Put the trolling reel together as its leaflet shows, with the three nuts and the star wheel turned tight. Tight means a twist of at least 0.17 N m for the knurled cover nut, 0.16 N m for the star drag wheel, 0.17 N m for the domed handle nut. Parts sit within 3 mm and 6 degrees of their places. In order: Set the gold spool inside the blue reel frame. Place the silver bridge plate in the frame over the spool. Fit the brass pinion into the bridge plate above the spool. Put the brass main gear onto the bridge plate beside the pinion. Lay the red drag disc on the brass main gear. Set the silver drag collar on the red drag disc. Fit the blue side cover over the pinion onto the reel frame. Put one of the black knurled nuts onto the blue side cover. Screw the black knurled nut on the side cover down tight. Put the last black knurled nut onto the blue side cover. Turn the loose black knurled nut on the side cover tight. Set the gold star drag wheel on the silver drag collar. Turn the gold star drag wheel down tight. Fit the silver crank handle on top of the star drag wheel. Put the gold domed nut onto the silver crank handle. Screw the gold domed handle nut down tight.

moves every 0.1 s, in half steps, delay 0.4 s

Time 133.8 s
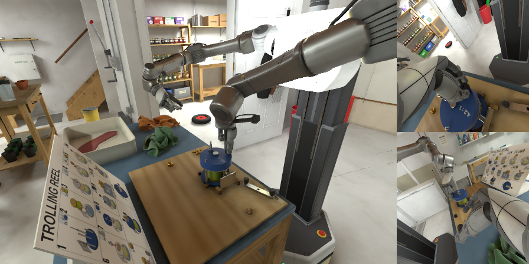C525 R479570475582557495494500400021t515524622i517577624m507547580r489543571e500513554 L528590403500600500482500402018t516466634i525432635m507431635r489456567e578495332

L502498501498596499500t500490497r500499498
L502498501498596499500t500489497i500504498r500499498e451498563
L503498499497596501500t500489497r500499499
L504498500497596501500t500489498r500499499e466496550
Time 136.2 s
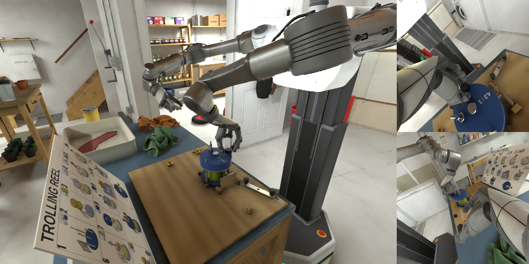C525 R479570475582557495494500400021t515524622i517577624m507547580r489543571e500513554 L527590404500600499409500457028t515472634i526428635m507427635r489455567e562501348

Lt500501500i499499500m500501500
L503500499502500501500t500496499i499501500m500502499r500500499
L503500499502520501500t500495498i499502499m500503498r500500497
L503498499500556500500t500495499m500503499e464512538
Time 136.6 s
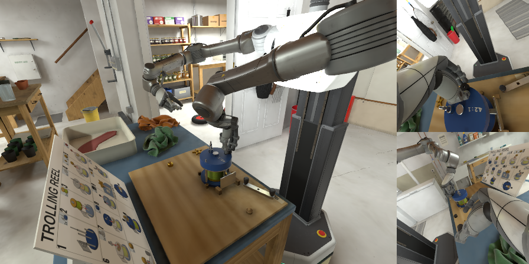C525 R479570475582557495494500400021t515524622i517577624m507547580r489543571e500513555 L528590404500600499443500418020t516467634i526432635m507431636r489457572e571499338

L502498501500584500500t500496499r500500497
L502500501500596500500t500494499m500503499r500500497e443504566
L503498499497600501500t500493498i499504499m500504498r500500497
L503498499497600501500t500492498r500500497
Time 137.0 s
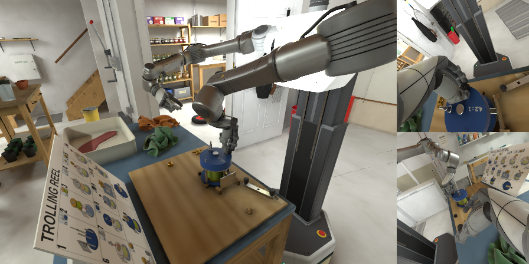C525 R479570475582557495494500400021t515524622i517577624m507547580r489543571e500513554 L528590403500600500433500426018t516466634i526432635m507431635r489456570e568501341

L504498500498600499500t500491498i499505499m500505499r500500497e461494557
L504498500497600501500t500491498r500499497
L503498499499600502500t500491498r500499497
L503498499499600502500t500491497e484486528
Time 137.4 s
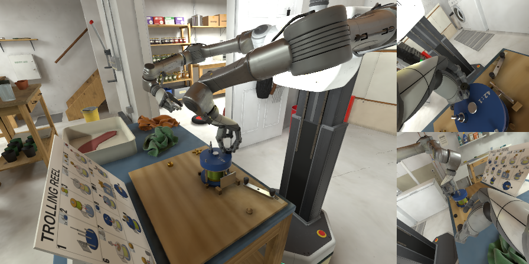C525 R479570475582557495494500400021t515524622i517577624m507547580r489543571e500513554 L527590404500600501402500479018t516466634i526432635m507432635r489456567e560501351

L504498500497590501500t500495499i500502499m500502499
L504500500497570501500t500499500i500500499m500500499r500501502
L503498499500538500500t500501500i500499500m500499500
L503498499500498500500m500499500
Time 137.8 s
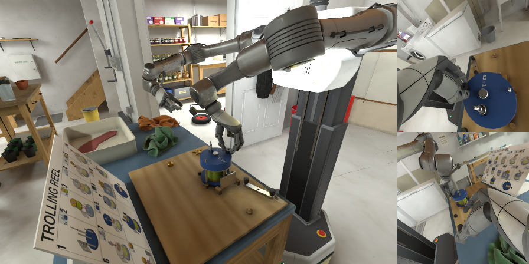C525 R479570475582557495494500400021t515524622i517577624m507547580r489543571e500513554 L527590404500600501415500552017t516466634i525433635m507432635r489456563e554499360

L504498497499456502500t500501499i500499500m500499500
L504500497499422502500t500501500i500499500m500498500e502512496
L501498498500404500500t499503500i500496500m500496500
L501496498502398501500t500503500i500497500m500497500
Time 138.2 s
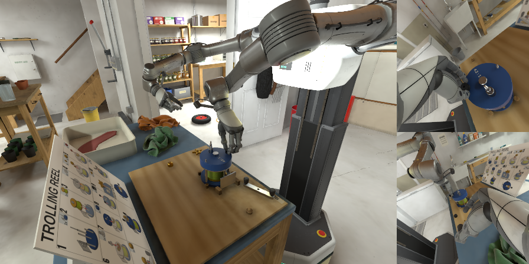C525 R479570475582557495494500400021t515524622i517577624m507547580r489543571e500512554 L527590404501600500452500588020t516467634i526432635m507431635r489456564e552496362

L504496497502396501500m500498500r500500502
L505500498503396499500t500501500i500499500r500500504e526514461
L503498499503396499500r500500505
L503498499500396500500r500500505e542508445
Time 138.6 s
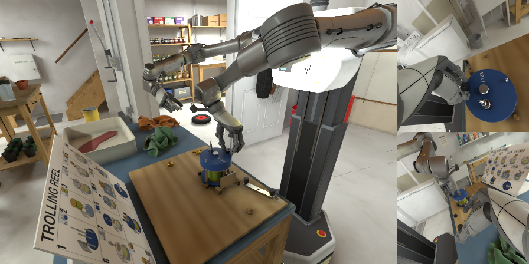C525 R479570475582557495494500400021t515524622i517577624m507547580r489543571e500513555 L527590404500600499416500554024t515470634i525430635m507429635r489456564e553499361

L504498497500398500500t500497500i500502500m500503500e550500440
L503498499502404501500t501495500i500504500m500505500r500500502
L503498499504428502500m500505500
L503496499504464502500t501496500i500504500m500505500
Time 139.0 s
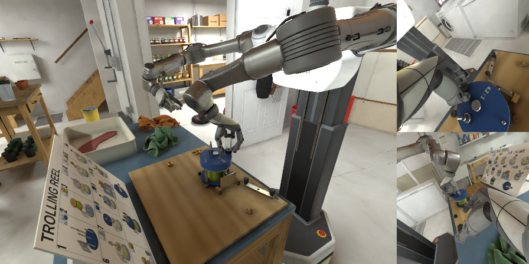C525 R479570475582557495494500400021t515524622i517577624m507547580r489543571e500513554 L527590404500600500402500479028t515472634i525428635m507427635r489457568e560501351

Lt501497500i500504500m500500499
Lt500501500i500499500m500502499
Lt500496499i500501500m500503499r500500499
L503500499500500500500t501492498i499502499m500505499r500500497
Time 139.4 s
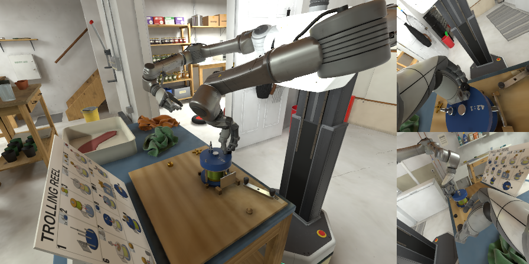C525 R479570475582557495494500400021t515524622i517577624m507547580r489543571e500513555 L528590404500600499437499423021t516468634i526431635m507430636r489457571e570501339

L503500499500506500500t500495499i499502499m500503499e492496507
L503498499500538500500t500495499i499502499r500500497e473502527
L503498499500572500500t500494498i500503499m499504498r500500497
L502500501500590500500t500494498r500500497e445508562
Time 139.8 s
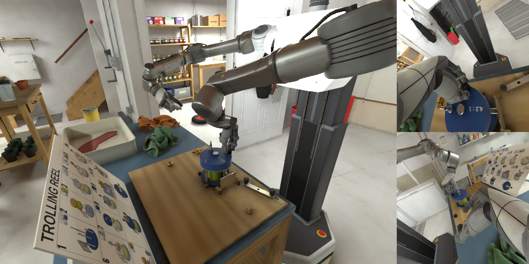C525 R479570475582557495494500400021t515524622i517577624m507547580r489543571e500513554 L527590404500600500440500420020t516468634i526431635m507431635r489457571e571501338

L504500502498596499500t500493498i500504499r500500497
L504498500497598501500t500492498m500504499r500499497
L504498500499598502500t500491498i499505499m500505499r500499497e462498555
L504498500498600499500t500490498r500499497
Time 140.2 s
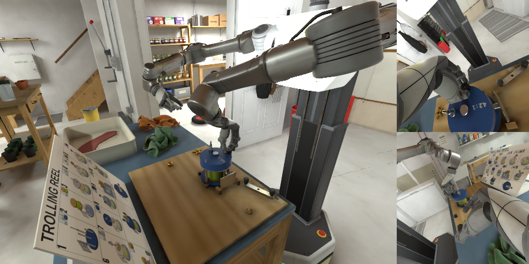C525 R479570475582557495494500400021t515524622i517577624m507547580r489543571e500512554 L527590404500600501420500440019t516466634i525431635m507432635r489456567e566502343

L503500499497600501500t500490497r500499498e473486542
L503500499499598502500t500489497r500499498
L504498500499594502500t500492498i500503499m500503499r500499499
L504500500497580501500t500497500i500501500m500501500r500500501
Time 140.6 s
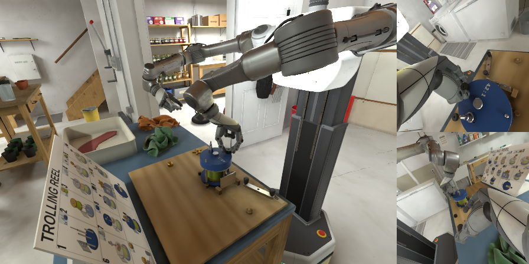C525 R479570475582557495494500400021t515524622i517577624m507547580r489543571e500512554 L527590404500600501400500509018t516466634i526432635m506432635r489456563e557501355

L504500500498558499500t500501500i500499500m500499500r500501501e492484512
L503500499500518500500
L503498499499476502500t500501500i500499500m500499500
L501498498499438502500i500499500m500499500
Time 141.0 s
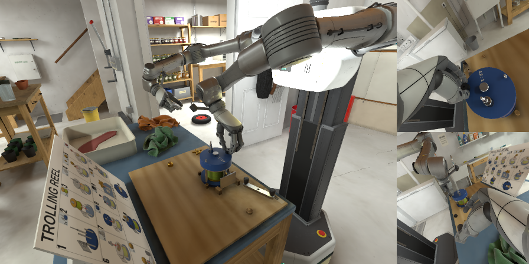C525 R479570475582557495494500400021t515524622i517577624m507547580r489543571e500513554 L527590404500600501432500574018t516466634i525432635m506433635r489454561e553498361

L504500497500410500500t500503500i500497500m500497500
L503498499502400501500
L503498499502398501500e518518473
L502498496500396500500m500498500r500501504
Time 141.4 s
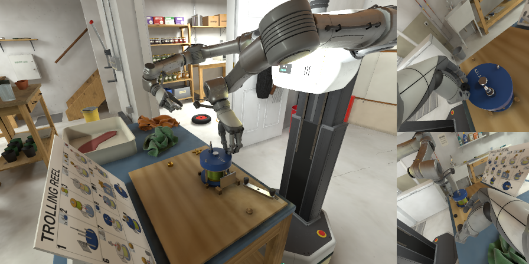C525 R479570475582557495494500400021t515524622i517577624m507547580r489543571e500513555 L528590404500600500445500584021t515468634i526431635m506431636r489455562e552497362

L504500497500396500500i500499500r500501506e530510457
L505500498503398499500r500501506
L503496499502398501500t500498500i500501500m501502500r500500506e547504441
L504498497502402501500t501495500i500504500m501505500
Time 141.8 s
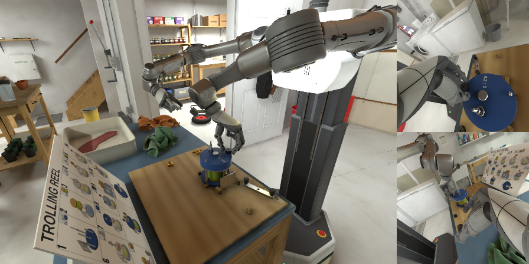C525 R479570475582557495494500400021t515524622i517577624m507547580r489543571e500513555 L527590404500600500404500527026t515471634i526428635m506429636r489455562e555501358

L504498497502412501500m500506500e551498445
L504498497502446501500t501496500i500504500m500506500
L503498499t500501500i500504500m500501499
L502500501502496501500t500497499i500501500m500503498
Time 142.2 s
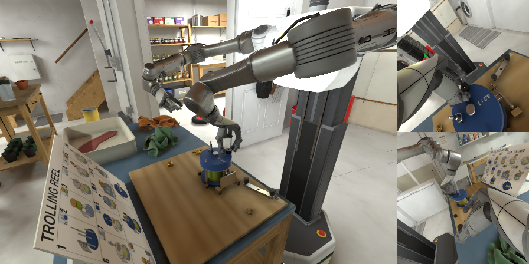C525 R479570475582557495494500400021t515524622i517577624m507547580r489543571e500513554 L528590404500600499412500452027t515471634i526428635m506427636r489457569e564502346

Lt501492498i499502499m500505498r500500498
Lt501491498i499501499r500500497
L503498499502508501500t501492498i499502499r500500497
L503498499500538500500t500492498r500500497e473506527
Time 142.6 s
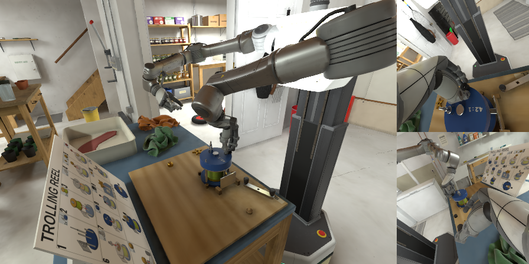C525 R479570475582557495494500400021t515524622i517577624m507547580r489543571e500513554 L528590404500600499440500420020t515468635i526432635m507431636r489456571e571501339

L503498499499570502500t500493498i500503499r500500497
L502498501499590502500t500493498r500500497e446506560
L502498501498596499500t500492498m499505498r500500497
L503498499498598499500t500491498i499504499m499506498r500499497e451500565
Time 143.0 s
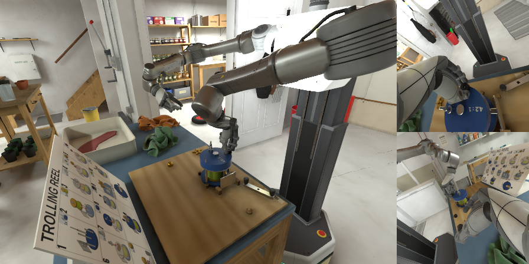C525 R479570475582557495494500400021t515524622i517577624m507547580r489543571e500513554 L528590404500600500438500421019t516467634i525432635m507432636r489456568e571501338

L503498499500598500500t500490497r500499497
L504498502499598502500t500490497e467490549
L504498502497600501500t500490497r500499498
L504498500497600501500t500490497
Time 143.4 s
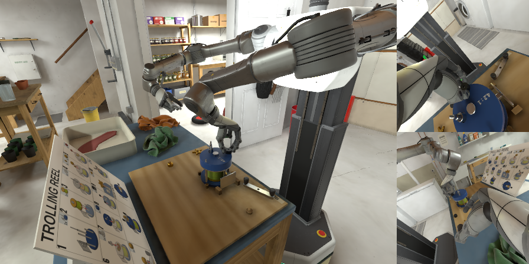C525 R479570475582557495494500400021t515524622i517577624m507547580r489543571e500513554 L527590404500600501404500472018t516466634i526432635m507432636r489456565e561502349

L504498500499596502500t500492498i500503499m500504498e488486521
L504498500499580502500t500497500i500501500m500501500r500500501
L504498500499556502500t500501500i500499500m500499500r500501501
L503498499500516500500
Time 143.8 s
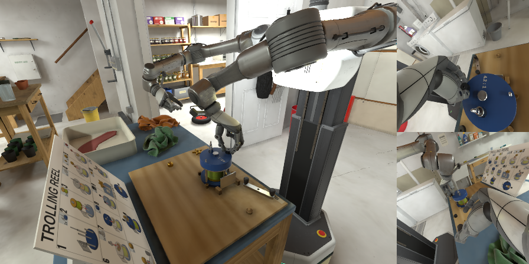C525 R479570475582557495494500400021t515524622i517577624m507547580r489543571e500513554 L527590404500600501411500545017t516466634i525433635m506433636r489455562e554500359

L503498499500478500500t500501500i500499500m500499500
L503500499499440502500i500499500m500499500
L503500499499410502500t500503500i500497500m500497500e507518490
L504498497500398500500i500497500m500497500
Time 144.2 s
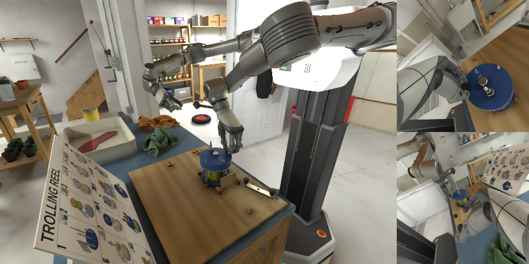C525 R479570475582557495494500400021t515524622i517577624m507547580r489543571e500513554 L528590404500600500451500587019t516467634i526432635m506432636r489455562e553498362

L504498497501398498500m500497500r500500501e519514471
L504500497502398501500m500497500r500501505
L503498499502398501500i500499500r500501506e531512455
L504496497502398501500t500501500r500501506
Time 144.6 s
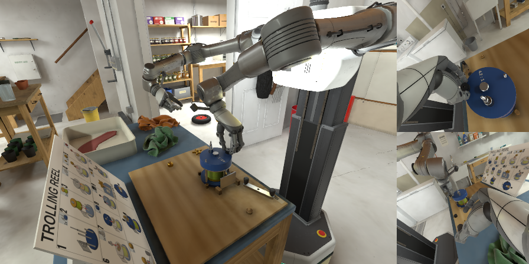C525 R479570475582557495494500400021t515524622i517577624m507547580r489543571e500512554 L527590404500600499415500553024t515470634i525430635m506430636r489455562e554501359

L504498497502398501500t500498500i500501500m501503499r500500505e546506442
L504500497502402501500t501495500i500504500m501506499
L504498497503412499500r500500502e548494448
L504498497503446499500t501496500i500504500m500505500
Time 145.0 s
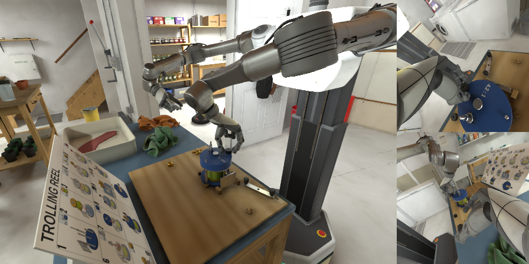C525 R479570475582557495494500400021t515524622i517577624m507547580r489543571e500513554 L528590404500600499401500489028t515471634i526428635m506427636r489456566e559502352

L503496499502480501500t500501500i500504500m500499500
L502498501i500504500
Lt500496499i499500500m500502499
Lt501491498i499502499m499505499r500500497
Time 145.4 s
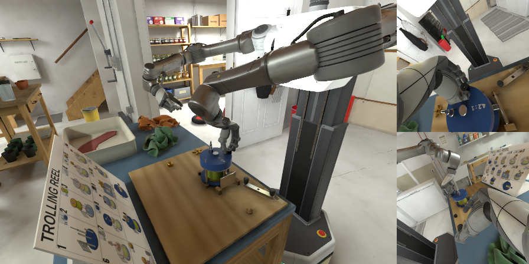C525 R479570475582557495494500400021t515524622i517577624m507547580r489543571e500513554 L528590404500600499433500426021t515468634i526430635m507431635r489457571e569502340

Lt500494499i500500499m500503499
L503498499500522500500t500495499i500502499m500503499r500500497
L503498499500556500500t500494499i500503499r500500497
L502500501499582502500t500493498i499504499m500504499r500500497e451512554
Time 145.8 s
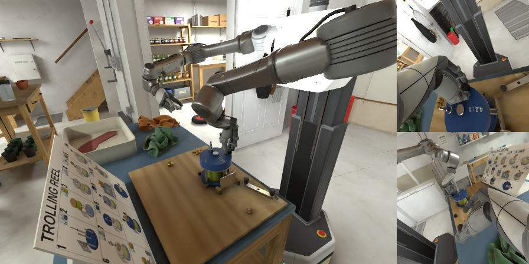C525 R479570475582557495494500400021t515524622i517577624m507547580r489543571e500513554 L528590404500600500440500420021t515469634i526433636m507430635r489457571e571501338

L502498501499594502500t500493498r500500497e443502566
L502498501498598499500t500492498i499504499m500505499r500499497
L504498500498598499500t500491498i499505499m500505498r500499497e454500562
L504498500499598502500t500490498r500499497
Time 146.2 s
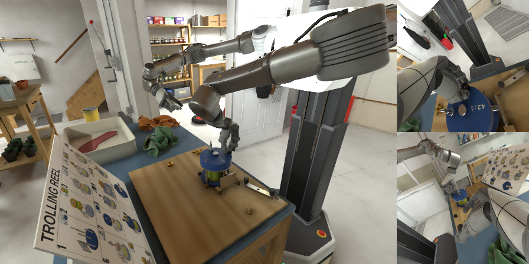C525 R479570475582557495494500400021t515524622i517577624m507547580r489543571e500513554 L528590403500600500426500433019t516467634i526432635m507432635r489457567e568503342

L503500499499600502500t500490497e472492544
L503498499497600501500t500490497r500499498
L504500502497598501500t500490497e480484532
L504498500500588500500t500495499i500503499m500503499
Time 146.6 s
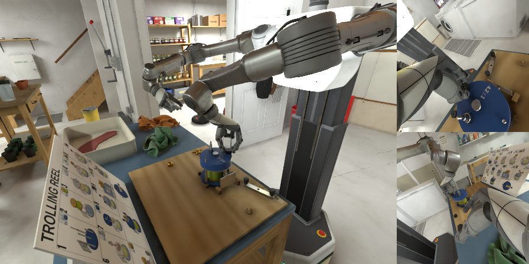C525 R479570475582557495494500400021t515524622i517577624m507547580r489543571e500513554 L527590404500600501400500500018t516467634i525432635m507432635r489456563e558502354

L503498499500570500500t500500501i500501500m500500501r500501501
L501498498499540502500t500501500i500500499m500499500
L503500499499504502500i500499500m500499500
L503500499500466500500t500501499i500499500m500499499
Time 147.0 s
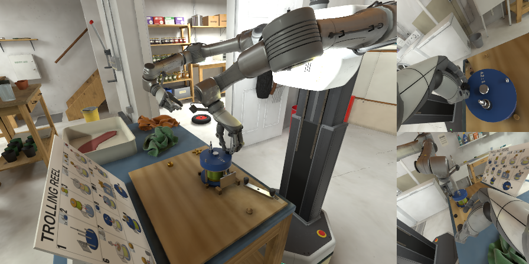C525 R479570475582557495494500400021t515524622i517577624m507547580r489543571e500512554 L527590404500600500427500568018t516466634i525432635m507432635r489455561e553499361

L503500499500432500500t500501500i500498501m500498500
L503500499500412500500t499504500i500496500m500496500
L503500499500404500500t500503500i500497500e510516485
L503498499500414500500r500500502
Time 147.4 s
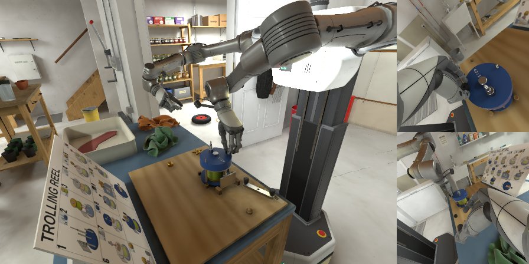C525 R479570475582557495494500400021t515524622i517577624m507547580r489543571e500513554 L528590404500600500448500586021t515468634i525431635m507431635r489456562e553498362

L503498499500434500500t500501500
L504498497502460501500r500501504
L504498497502484501500r500501505
L503498499r500501506
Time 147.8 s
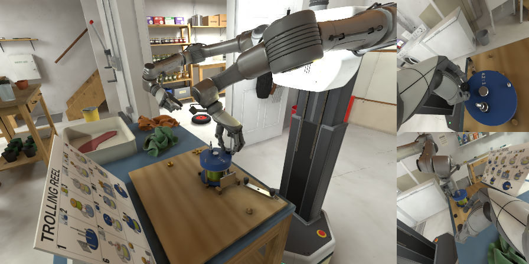C525 R479570475582557495494500400021t515524622i517577624m507547580r489543571e500513554 L527590404500600500410500544027t515471634i525428635m507428635r489456562e554501359

hold
L503498499500500500500r500500503
L503498499t501497500i500503500m500503500
Lt501495500i500505500m500505500
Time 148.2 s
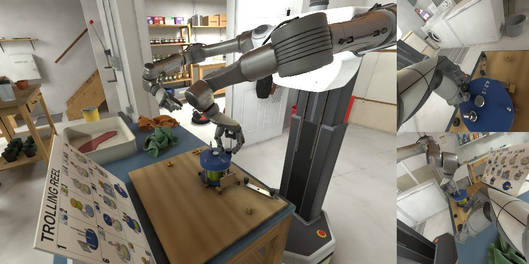C525 R479570475582557495494500400021t515524622i517577624m507547580r489543571e500513554 L527590404500600500401500512028t515472634i525428635m507427635r489457566e557503355

hold
Lt501496500i500505500m500505500
Lt500501500i500501500m500501500
Lt501489497i499505498m500505498r500499499
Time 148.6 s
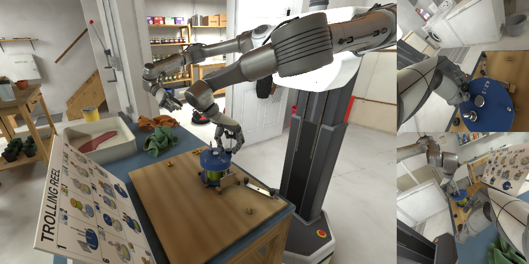C525 R479570475582557495494500400021t515524622i517577624m507547580r489543571e500513554 L527590404500600500401500512025t515470634i525429635m507429635r489457571e557503355

Lt502478492i498510496m499510495r500500497
Lt503470488i498515495m499514494
Lt503472489m499513494r500500497
L504498500500498500500t503472489i498515495m500514494r500500497
Lt502472489r500500497
L504498500500498500500t503472489m500513494r500500497
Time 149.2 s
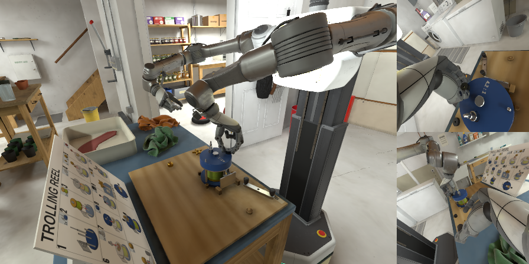C525 R479570475582557495494500400021t515524622i517577624m507547580r489543571e500513554 L527590404500600500401500512017t516466633i525433635m507433635r489457569e557503355

Lt503472489m499513494r500499497
Lt503472489r500499497
L503498499500516500500t503472489
L503498499500544500500t503472489r500499498e484494523
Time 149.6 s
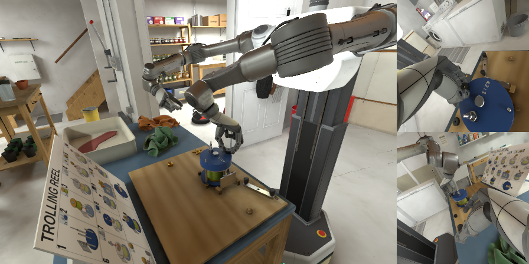C525 R479570475582557495494500400021t515524622i517577624m507547580r489543571e500513554 L527590404500600500401500511016t516465634i526433635m507433635r489457565e557503355

L504498502502568501500t503472489
L504498502500584500500t502472489r500499499
L504498500500582500500t502472489r499498499e487490522
L504498500499566502500t502472489
